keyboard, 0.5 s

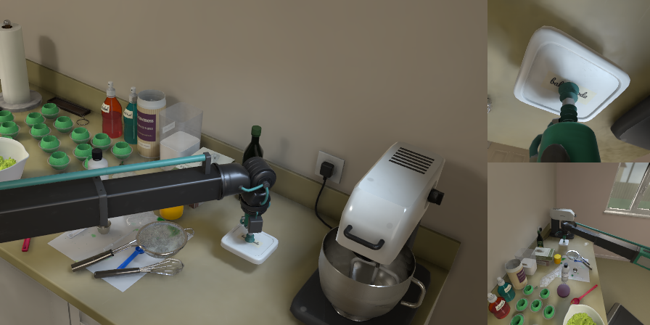R 98 884 1039, 0 100 -1, 98 0 17, 0. Camera 948, 5 54 84, 100 -9 0

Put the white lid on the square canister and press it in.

> a31 r43 w45 i4 q5 l9
